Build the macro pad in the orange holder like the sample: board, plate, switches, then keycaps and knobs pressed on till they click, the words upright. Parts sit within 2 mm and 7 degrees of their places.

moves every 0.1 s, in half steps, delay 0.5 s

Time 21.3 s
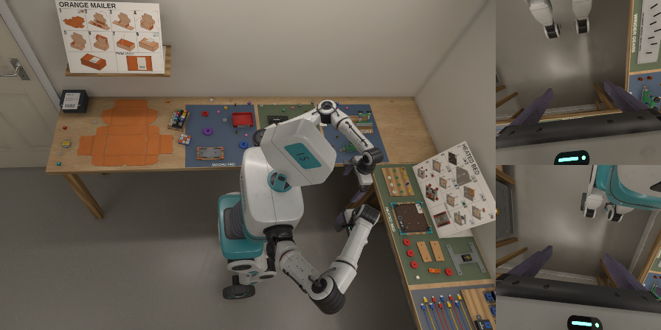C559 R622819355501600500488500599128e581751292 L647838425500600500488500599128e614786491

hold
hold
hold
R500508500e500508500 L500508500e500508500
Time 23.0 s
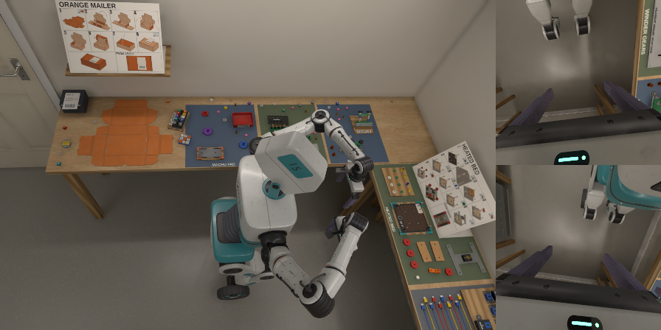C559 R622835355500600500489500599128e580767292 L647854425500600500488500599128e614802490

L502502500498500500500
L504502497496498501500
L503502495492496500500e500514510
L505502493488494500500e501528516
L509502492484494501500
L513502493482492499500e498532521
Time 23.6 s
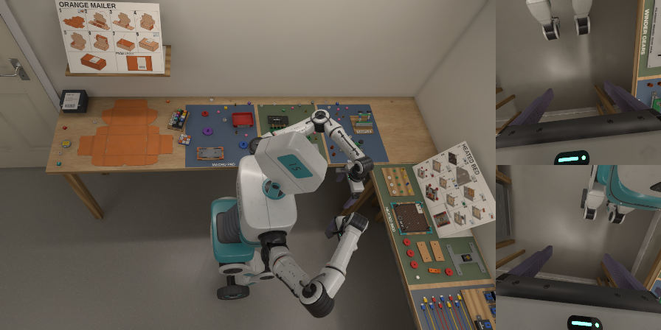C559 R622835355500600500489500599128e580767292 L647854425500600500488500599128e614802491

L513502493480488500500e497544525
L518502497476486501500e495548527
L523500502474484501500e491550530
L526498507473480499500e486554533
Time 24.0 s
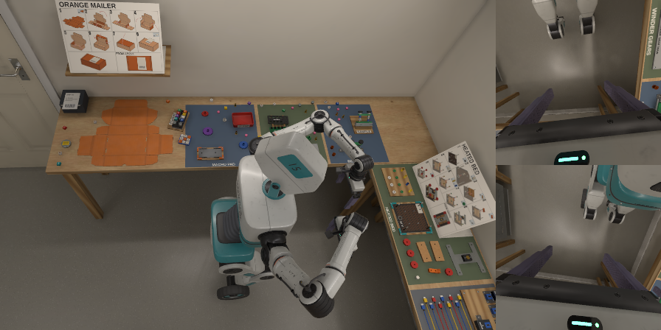C559 R622835355500600500489500599128e580767292 L648854423500600492485508599128e614806493

Re500500500 L529500515471476499500e482562536
L535498524469472500500e476568537
L540500537469468500500e471562538
L542504551471464499500e463566540
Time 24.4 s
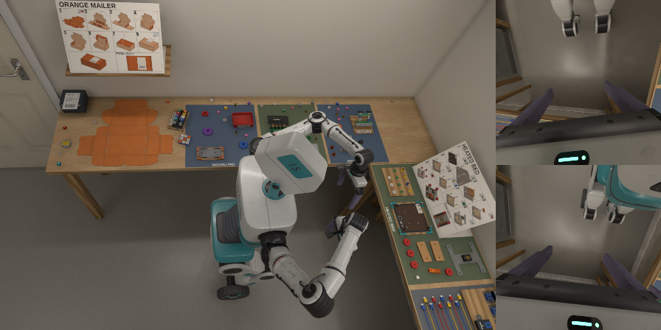C559 R622835355500600500489500599128e580767292 L652854423501597476476524594128e613816499

L545504565471462497500e455564541
L546506581473458497500e449562540
L545508599477454498500e442558539
L540512615479452498500e434554539
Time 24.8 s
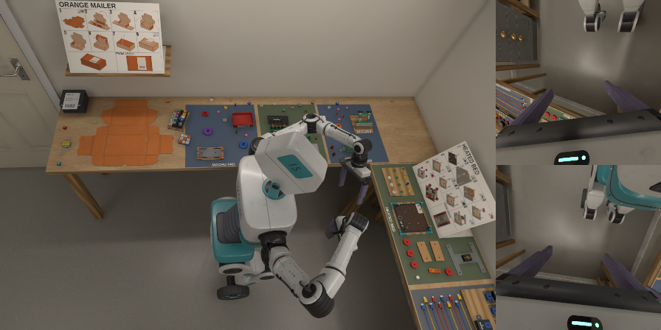C559 R622835355500600500489500599128e580767292 L659854427508589455459544580128e608830508

L533514630481450497500e426550538
L523518646487448496500e422536539
R500500500 L512522659494446499500e416526538
L493526670498444502500e413516537
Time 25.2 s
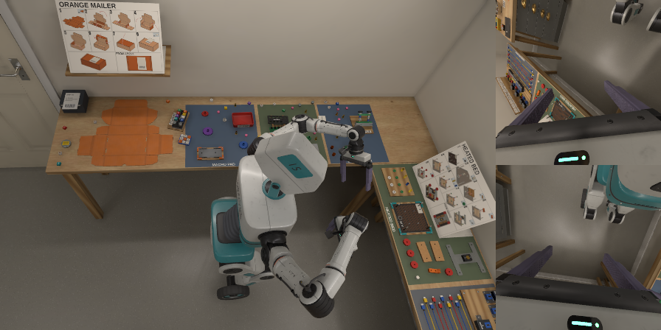C559 R622835355500600500489500599128e580767292 L669855443526578443439559553128e596844517

L476528675503444506500e409506535
L459524673509444506500e409488535
L450512666514446508500e413472533
L444498657518452507500e422458529
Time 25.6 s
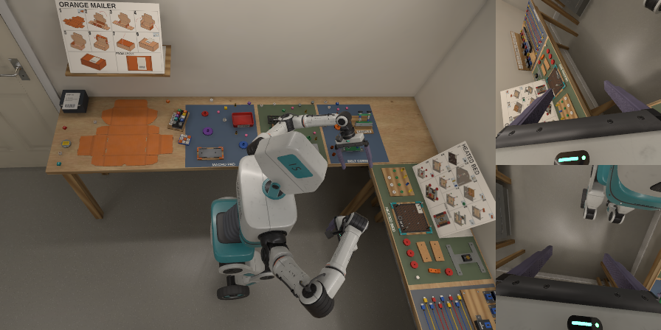C559 R622835355500600500489500599128e580767292 L675858473549570448426565518128e579852525

L443484643519456505500
L446468626523458504500e439444520
L453454609525464501500e450438516
L464442588526470499500e464428513
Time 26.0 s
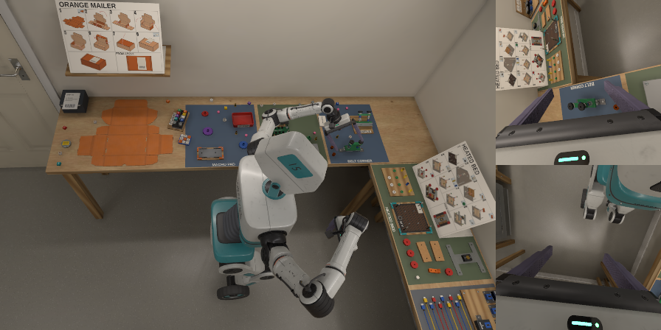C559 R622835355500600500489500599128e580767292 L669864512563573475423562487128e559851533

L476434568528474499500e471428509
L489426549528480497500e483426505
Re500500500 L501424528526486495500
L514430510525490493500e504430499
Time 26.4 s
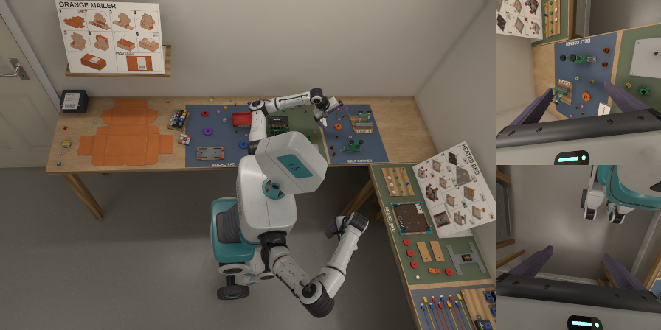C559 R622835355500600500489500599128e580767292 L657858542565576508429564472128e545839537

L523434494523496494500e516442497
L530436478521500494500e524448496
L536446467519502492500e527450493
L543454457517506493500e529458492
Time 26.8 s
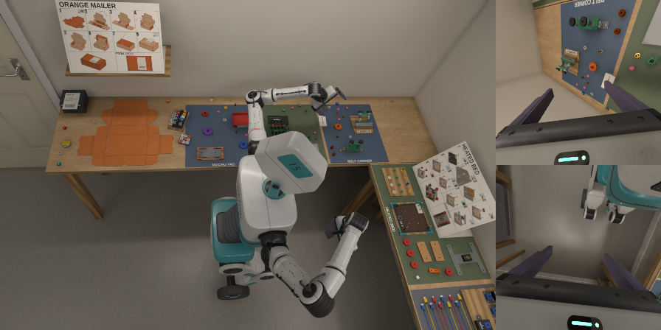C559 R622835355500600500489500599128e580767292 L653843556563570534435571474128e541822539

L544462451513508493500e531464492
L541470448511508494500e531466490
L539476446509508494500e531474490
L537482446507510495500e529484492
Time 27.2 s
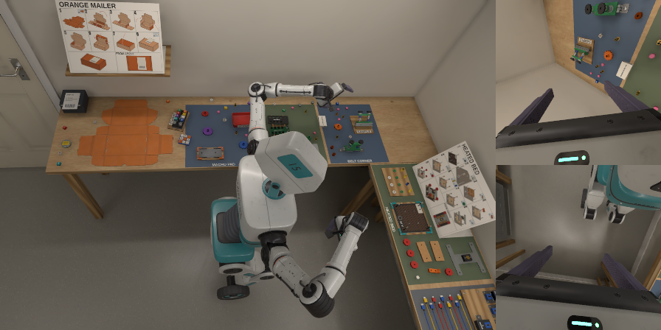C559 R622835355500600500489500599128e580767292 L659829553565560547439578485128e546810538

L534488451505510495500e527486493
L528492456505508495500e523488494
L523494461504508497500e519492494
L516496468502506498500e515494495
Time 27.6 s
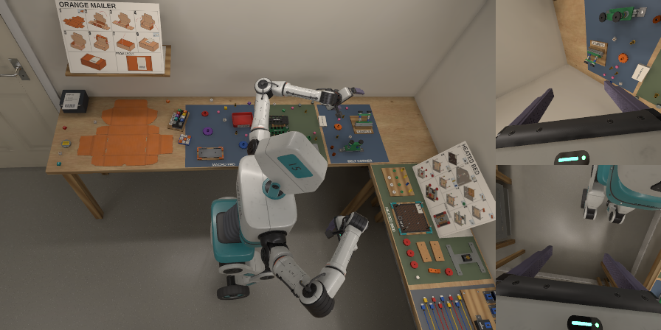C559 R622835355500600500489500599128e580767292 L668821542570552549443582496128e553802535

L512498479502504498500e509496496
L508498488e506498499
L503500495
hold
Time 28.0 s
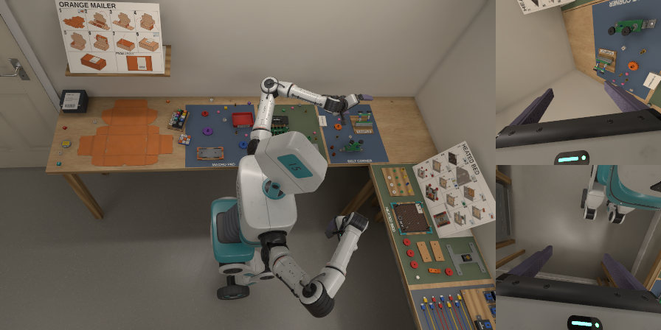C559 R622835355500600500489500599128e580767292 L675818531575547546446584503128e559799534

hold
hold
L498498502
L494496509500498500500
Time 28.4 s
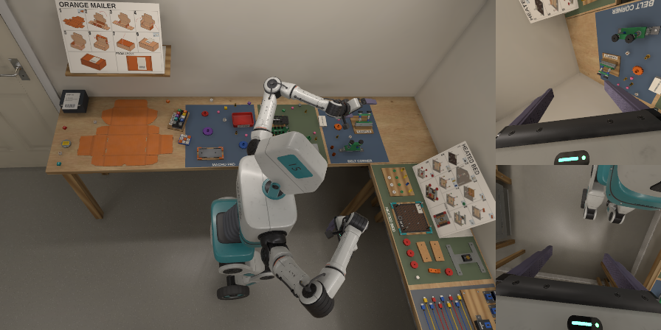C559 R622835355500600500489500599128e580767292 L677817527577546545447584505128e561798533

L488494521502492498500
L478490537504486497500e486496501
L465484553506480497500e478492500
L454478568507474495500e474492501
L443476576507470493500e472498503
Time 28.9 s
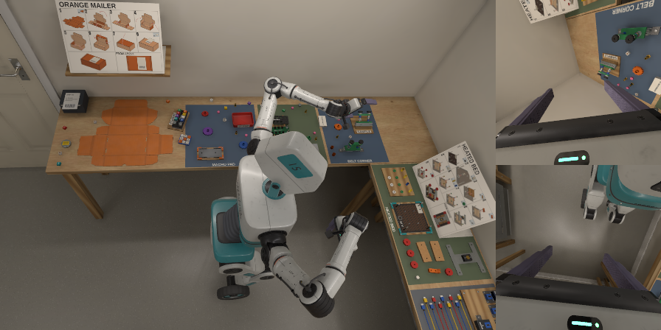C559 R622835355500600500489500599128e580767292 L677817527577546545447584505128e560799533

L434474582507466493500e468498504
L425472585508462490500e466498502
L414472585508460486500e464500501
L409474580505458485500e464504503
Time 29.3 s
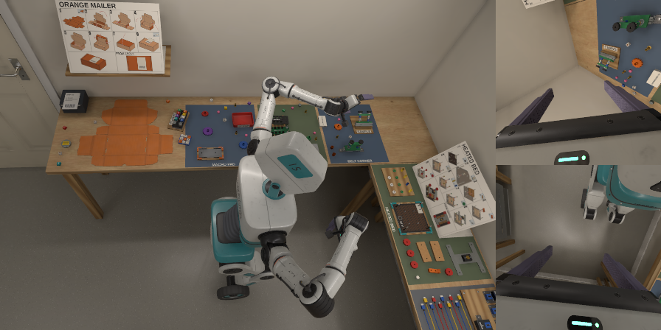C559 R622835355500600500489500599128e580767292 L671814537572542555449586502128e556798534

L406476575505458485500e468506502
L405480567505460485500e470508502
L407484556505462485500e472510501
L413488547505464483500e476508501
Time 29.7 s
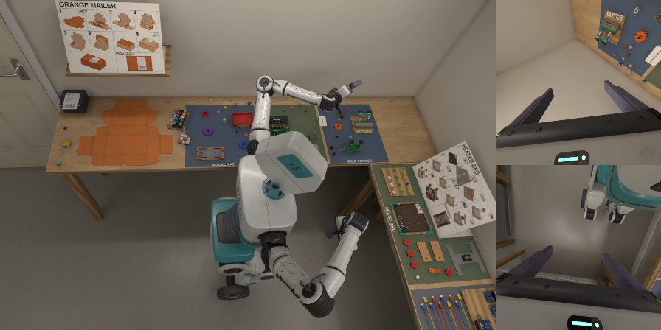C559 R622835355500600500489500599128e580767292 L656809555557534575456589494128e548799535

L420492538505466483500e480510502
L428496528503470485500e484514503
L441498521504476487500e488514502
L452498515502480489500e490506500
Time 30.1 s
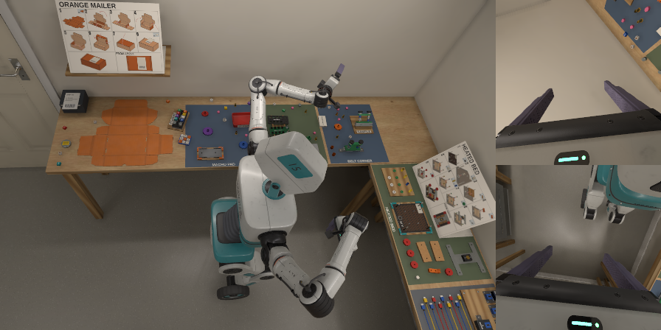C559 R622835355500600500489500599128e580767292 L635804571536525590470594486128e540802535

L463500511502484491500e490502500
L475500507501490496500e494506501
L488500502e498504500
L496502501500498500500
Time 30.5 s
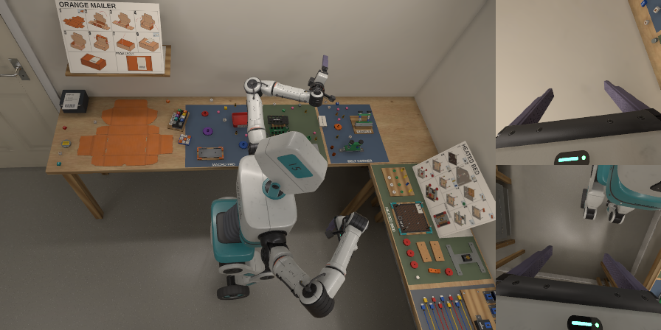C559 R622835355500600500489500599128e580767292 L619802578518519597486598483128e536805536

hold
L500500500
hold
hold
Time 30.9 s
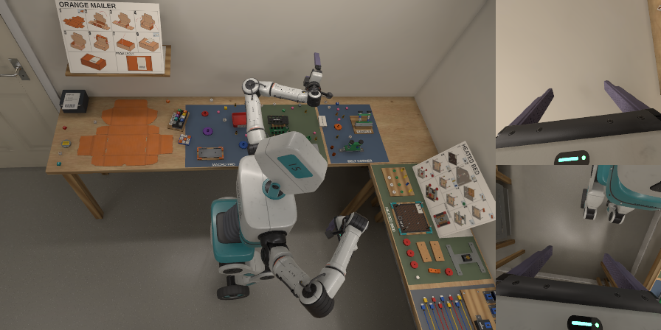C559 R622835355500600500489500599128e580767292 L612802580509517598493598484128e535806536

L502498500
L502496498500502502500
L501494496499504504500e499514504
L503492493499506504500e501522506
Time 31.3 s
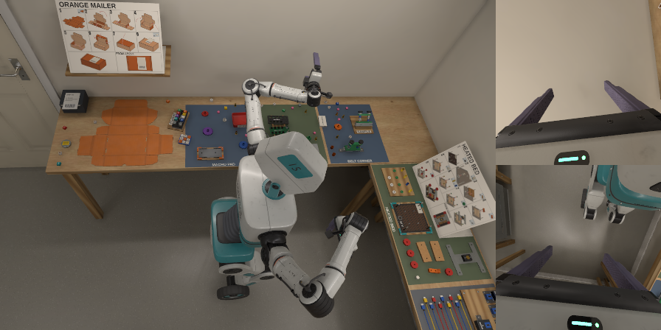C559 R622835355500600500489500599128e580767292 L611802580509517598493598484128e535806536

L507490493499508504500e503524506
L506484491500510508500e503526506
L506478487500512510500e507532507
L507476484502514510500e509534506
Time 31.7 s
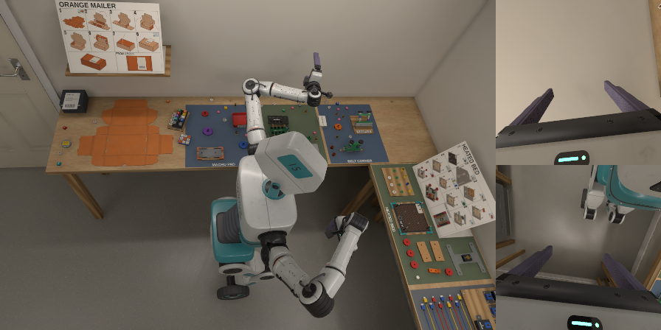C559 R622835355500600500489500599128e580767292 L612801580510517598492598484128e535807536

L509472482502516510500e517538505
L510466480504518511500e523540506
L510460478506520511500e527540503
L509452474510522510500e537540503
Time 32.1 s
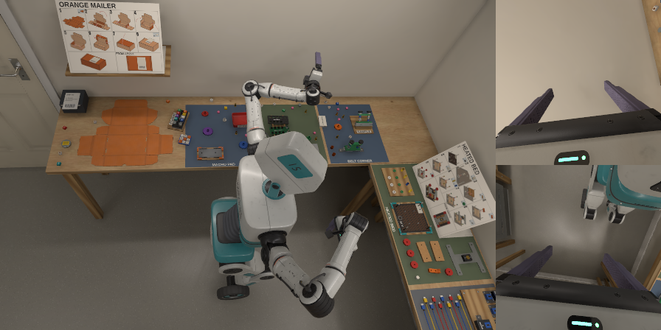C559 R622835355500600500489500599128e580767292 L613799578515518597485598484128e537813538

Re502498500 L506446468512522512500e545538502
L504440465517522513500e555530498
L499432462521524512500e558526495
L495426460525524512500e562520492
